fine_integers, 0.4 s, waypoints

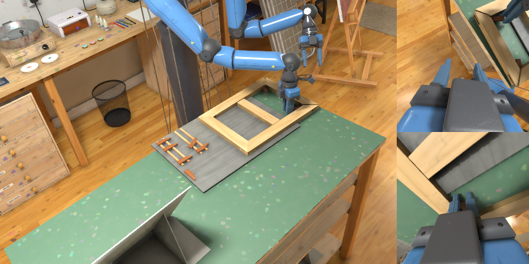R 517 108 27, 0 -1 -100, -94 33 0, 17. L 419 355 95, 50 -35 -79, -58 -82 0, 55. Base. Camera 1387 -829 1028, -66 38 -65, 58 81 -11
51709,10845,2722,18111,-25573,87,1749,41908,35467,9493,26668,-8500,9159,5466,0,0,0

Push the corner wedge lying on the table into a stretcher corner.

51770,11499,2690,18268,-25555,31,1649,41908,35471,9489,26667,-8499,9160,5466,5,-1,-1
